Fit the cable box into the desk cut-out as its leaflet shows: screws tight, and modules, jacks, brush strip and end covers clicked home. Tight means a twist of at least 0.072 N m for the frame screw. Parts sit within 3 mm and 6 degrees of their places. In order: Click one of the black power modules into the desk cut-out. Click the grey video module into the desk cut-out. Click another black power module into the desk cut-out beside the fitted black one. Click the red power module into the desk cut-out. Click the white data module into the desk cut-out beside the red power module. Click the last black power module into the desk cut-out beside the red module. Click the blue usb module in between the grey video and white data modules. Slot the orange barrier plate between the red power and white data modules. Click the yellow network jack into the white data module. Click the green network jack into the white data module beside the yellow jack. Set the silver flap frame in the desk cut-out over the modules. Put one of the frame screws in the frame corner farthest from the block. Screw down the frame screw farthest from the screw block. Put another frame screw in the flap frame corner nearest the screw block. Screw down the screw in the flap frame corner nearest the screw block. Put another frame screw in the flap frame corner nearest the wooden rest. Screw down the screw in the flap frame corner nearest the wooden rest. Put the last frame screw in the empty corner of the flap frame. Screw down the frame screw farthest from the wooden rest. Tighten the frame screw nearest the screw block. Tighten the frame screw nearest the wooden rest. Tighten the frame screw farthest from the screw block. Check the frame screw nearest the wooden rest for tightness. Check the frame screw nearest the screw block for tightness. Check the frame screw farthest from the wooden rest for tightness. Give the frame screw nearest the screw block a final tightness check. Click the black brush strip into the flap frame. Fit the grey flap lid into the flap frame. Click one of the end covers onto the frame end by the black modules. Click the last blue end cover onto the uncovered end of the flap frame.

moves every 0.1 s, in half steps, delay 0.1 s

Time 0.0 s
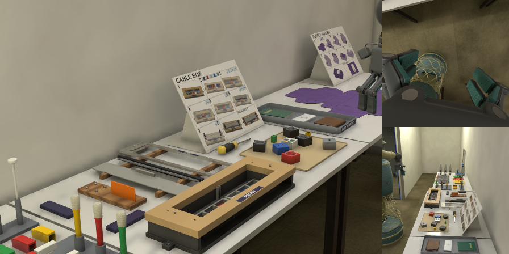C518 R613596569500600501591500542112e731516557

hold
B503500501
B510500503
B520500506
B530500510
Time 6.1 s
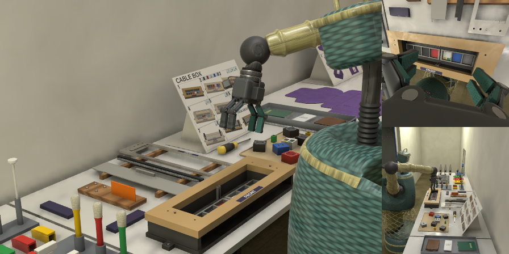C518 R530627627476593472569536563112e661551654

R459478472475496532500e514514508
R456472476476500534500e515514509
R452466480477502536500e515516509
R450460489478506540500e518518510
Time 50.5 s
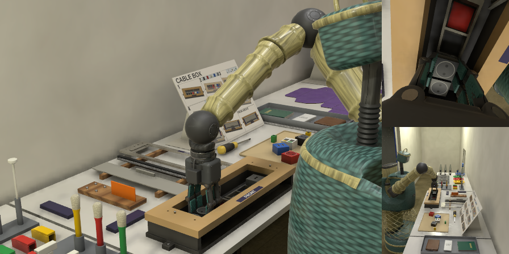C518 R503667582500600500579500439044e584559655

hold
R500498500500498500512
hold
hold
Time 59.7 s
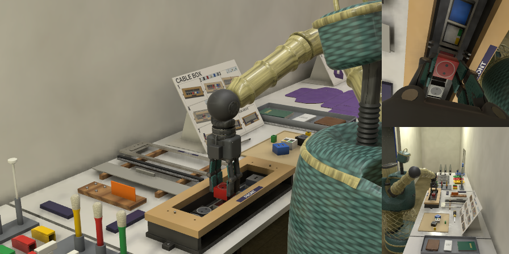C518 R518661602500600500579500439044e611564668

hold
R500502500
hold
hold
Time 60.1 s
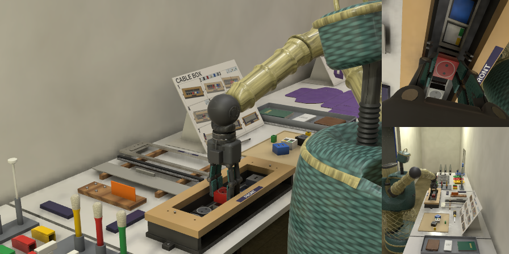C518 R518662602500600500579500439044e610565668

hold
hold
hold
R500504500
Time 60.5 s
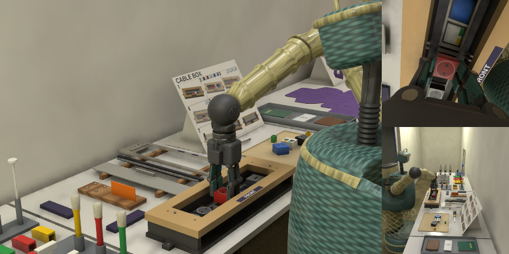C518 R518662602500600500579500439044e610565668

R500510500
R500512500
R499512498
R499512498
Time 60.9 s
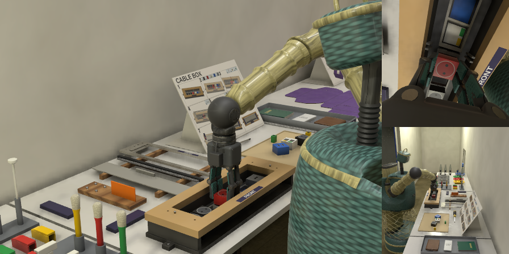C518 R518665602500600500579500439044e609566669

R500512500
R499512498
R499516498
R499520498
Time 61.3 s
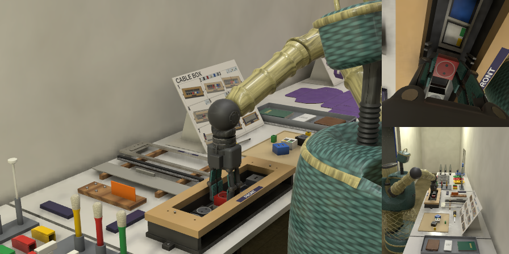C518 R518666602500600500579500439044e608566669

R499522498500500500500
R499528498
R499532498
R499536498
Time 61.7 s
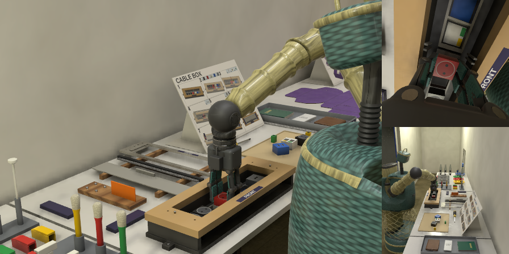C518 R518667602500600501579500439044e608566669

R499534498
R499536498
R499532498
R499518498
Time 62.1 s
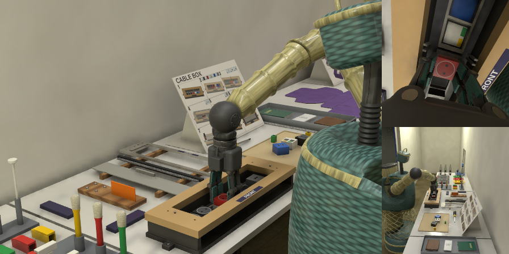C518 R518667602499600500579501439044e608567669

R499502498
R499500498
R499498498
hold
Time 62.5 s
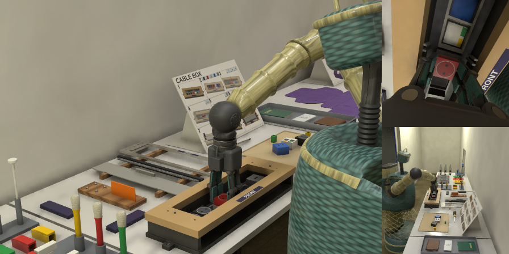C518 R518667602499600500579501439044e609567669

hold
R500500500500500500500
hold
hold
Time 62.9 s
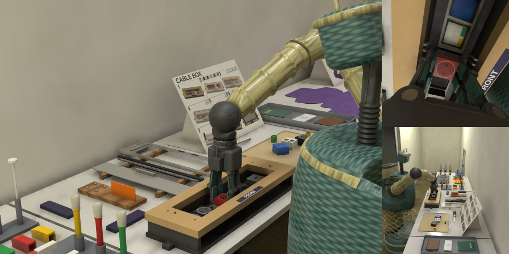C518 R518667602499600500579501439044e609566669

hold
R499500498500500500512
R499498498
R497498499501500497500
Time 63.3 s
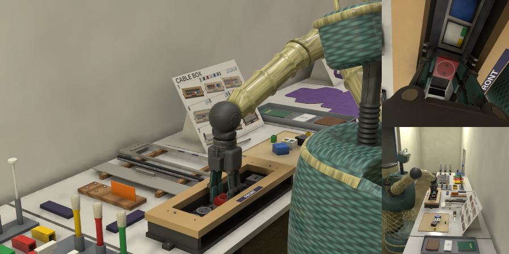C518 R518667602499600500579501439056e609566669

hold
R500500500
hold
hold
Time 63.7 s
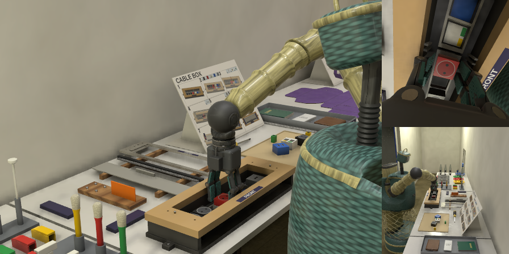C518 R518667602500600500579500439056e608566669

hold
R499476498
R500450500
R505430508
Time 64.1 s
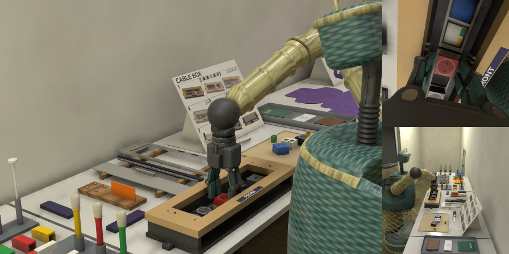C518 R518661602500600500579500439056e610564668

R511422521
R522436543
R534460561
R543486579500498500500
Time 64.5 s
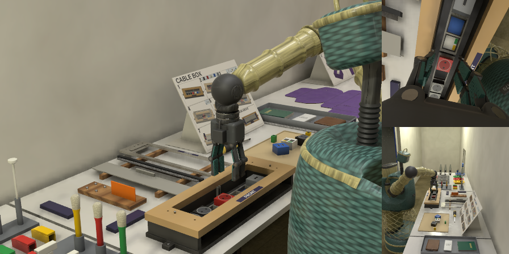C518 R522648611500600500579500439056e624563669

R548502588
R550510591
R550512591
R550510591
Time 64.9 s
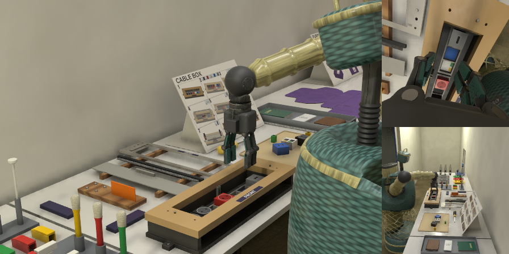C518 R533649631500600500580500440056e644572675

R550510591
R550512591502498499500e576550511
R550512591502498499503
R549512589
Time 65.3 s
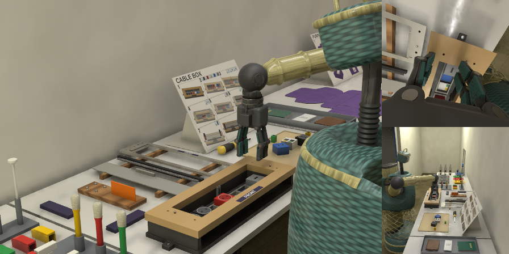C518 R543651649500600499580500440056e658580677

R548510591
R548510591
R550512591502498499500
R550512591
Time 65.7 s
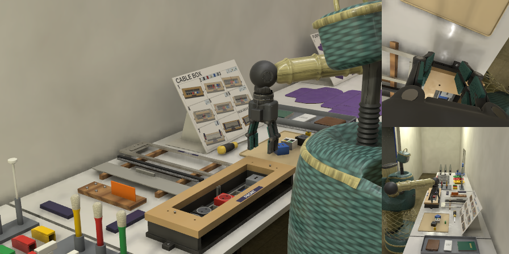C518 R555653672500600500581500441059e676592676

R549510592
R549510592
R549510592e537536495
R549510592
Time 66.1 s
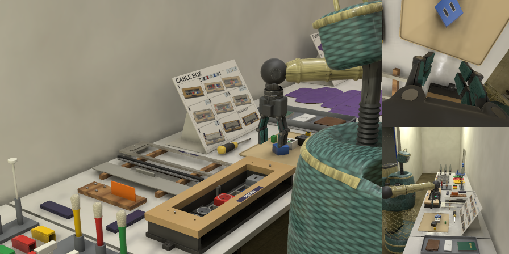C518 R565655690500600500581500441059e683597675

R549512592502498499500
R549510589
R549510589
R543510584
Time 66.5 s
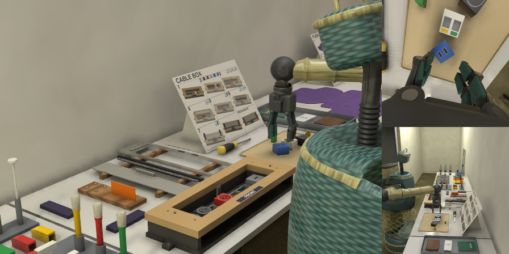C518 R576657710500600499581500442059e690604674

R538508575
R530506559
R522506543
R512510526
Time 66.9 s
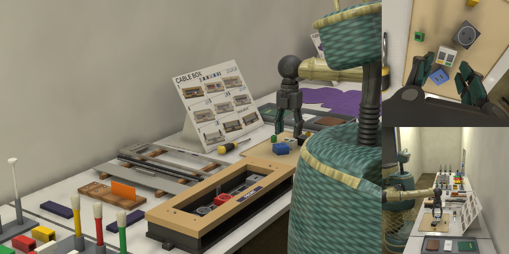C518 R585659727500600500581500442059e693607674

R505514511
hold
hold
hold
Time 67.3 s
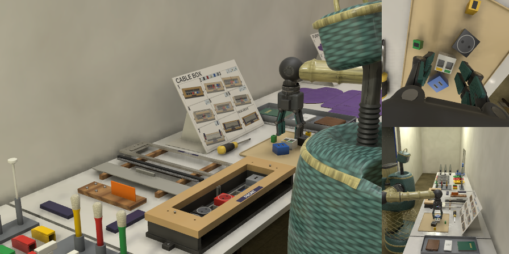C518 R585661728500600500581500442059e693607674

hold
hold
hold
hold
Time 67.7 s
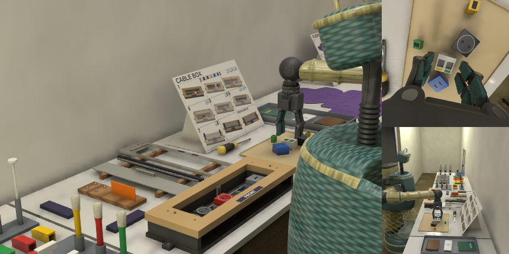C518 R585661728500600500581500442059e693607674

hold
hold
R498512497
R498524497
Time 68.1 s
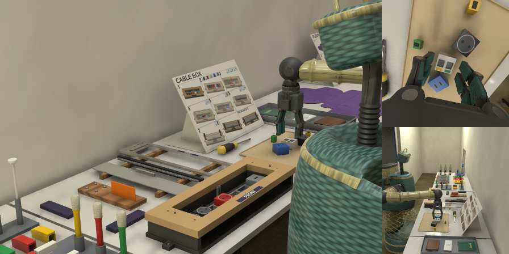C518 R585662728500600500581500442059e693608674

R499532498
R499530498
R499520498
R499508498
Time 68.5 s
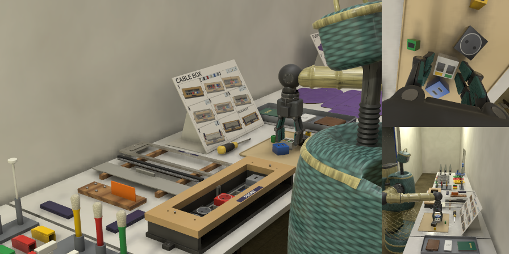C518 R585669728500600500581500442059e693609675

hold
hold
R500498500498500501460
R500498500498500501460
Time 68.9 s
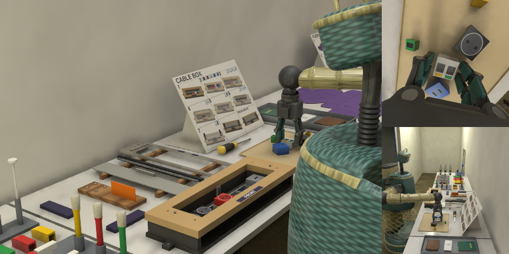C518 R585669728500600500581500442057e693609675

R499500498500500500460
R499500498500500500460
R499500498500500500490
R500500500500500500490
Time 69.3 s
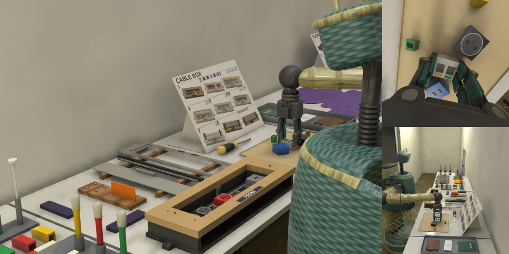C518 R585669728500600500581500442044e693610675

R499500498500500500490
hold
hold
hold
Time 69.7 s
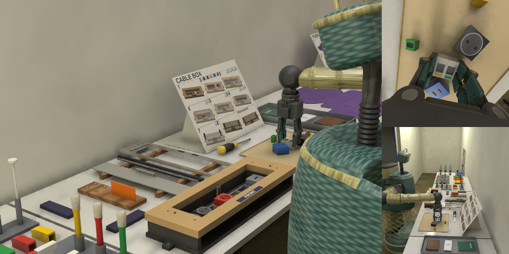C518 R585669728500600500581500442044e693609675

hold
R499476498
R498452497
R490432485502494499500e496484498
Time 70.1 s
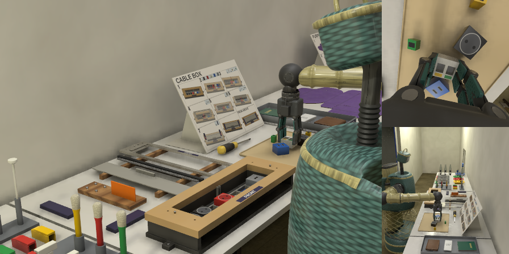C518 R585665728500600500581500442044e693609674

R481424467502486499500
R469440444500478500500
R459462424500470500500
R453480414500466500500
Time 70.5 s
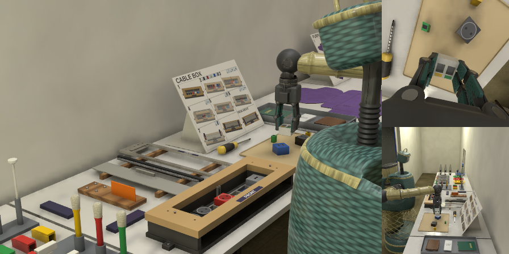C518 R579651716500600501590501456044e692604674

R452490409497464499500
R453494407497464499500
R451494408498464501500
R450494406498464501500
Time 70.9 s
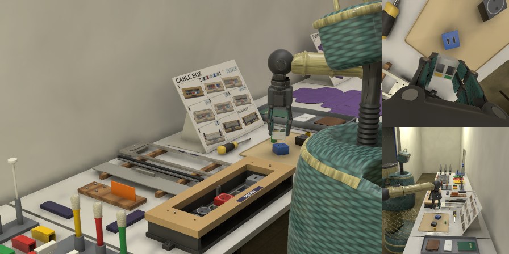C518 R570650698500600501598500478044e688600674

R451494408498464501500e464484511
R451494408498464501500
R451496408498464501500
R451496408498462501500
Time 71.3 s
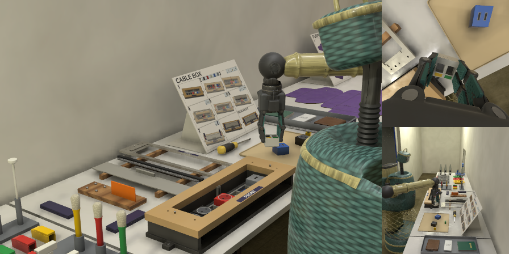C518 R558648675500600501600500509044e679594676

R451496408497462499500
R450494406497464499500
R450494406498464501500
R451496408498464501500
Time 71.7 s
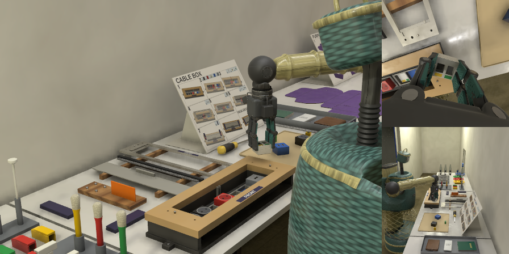C518 R548647655500600500593500537044e666587678

R451496408498464501500e427476508
R450494409498464501500e424478508
R450496409498464501500
R452496409498464501500
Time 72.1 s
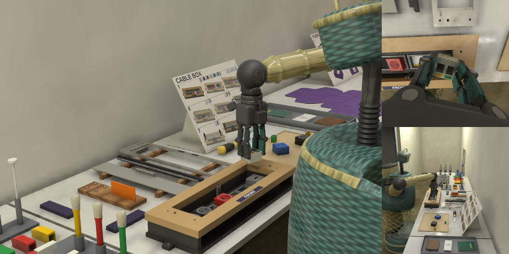C518 R539646637500600501582500558044e654583679

R457498416498466501500
R463506431498472501500
R470518445498478501500
R478534462498486501500
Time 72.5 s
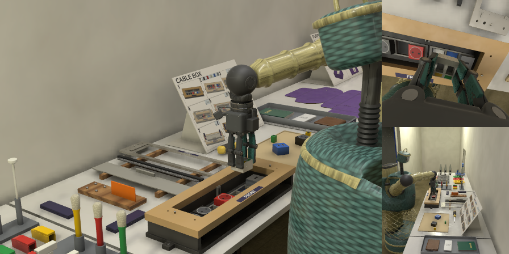C518 R530647620500600500566500575044e637577678

R485548476500492500500
R493552488500494500500
R497550495
R502538499
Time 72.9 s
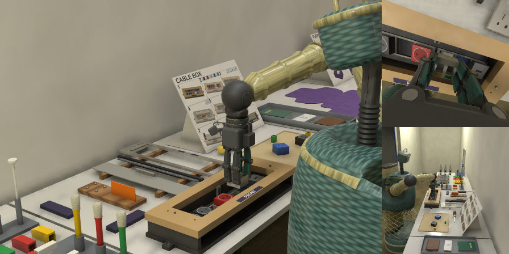C518 R528659615500600500561500579044e627580680

R500524500
R499510498
hold
hold
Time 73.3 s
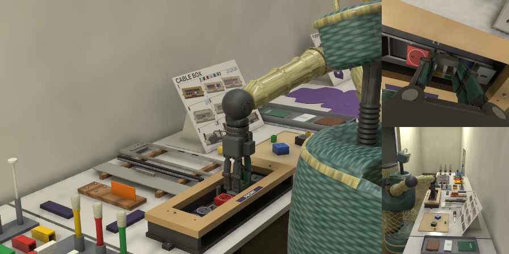C518 R528662615500600500561500579044e626582680

hold
hold
hold
hold
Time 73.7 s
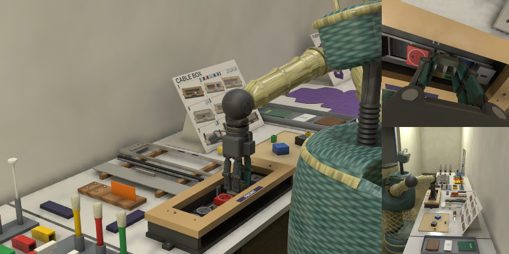C518 R528662615500600500561500579044e626582680

R501504502
R501510502
R501512502
R500512500
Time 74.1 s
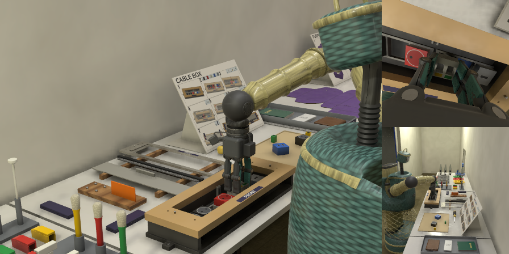C518 R528663616500600500561500579044e627582681

R502512499
R502512499
R499514498
R499516498
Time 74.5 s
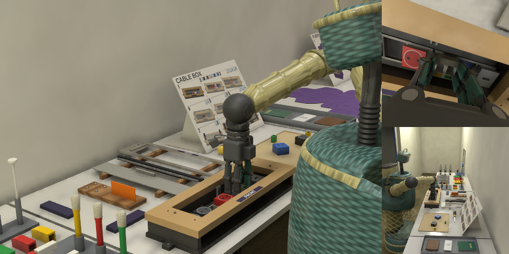C518 R528665616500600500561500579044e626583681

R499520498
R500524500
R500528500
R500532500
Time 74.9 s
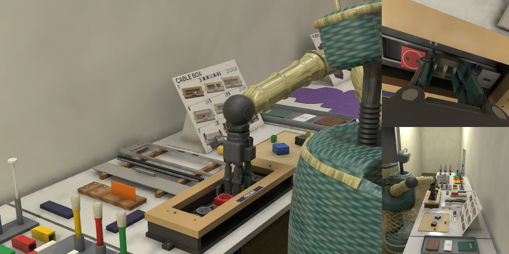C518 R528667616500600501561500579044e626584681

R499530498
R499536498
hold
R500534500
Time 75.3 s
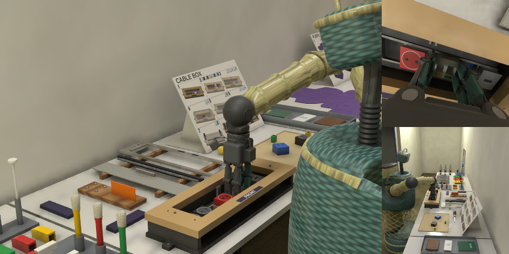C518 R528667616500600500561500579044e626584682

R500520500
R500504500
R499500498
hold
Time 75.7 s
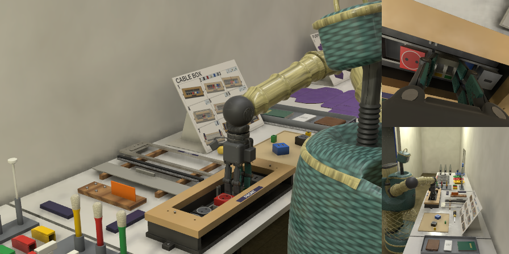C518 R528667616499600500561500579044e626584681

hold
R499500498499500498512
hold
R498500501
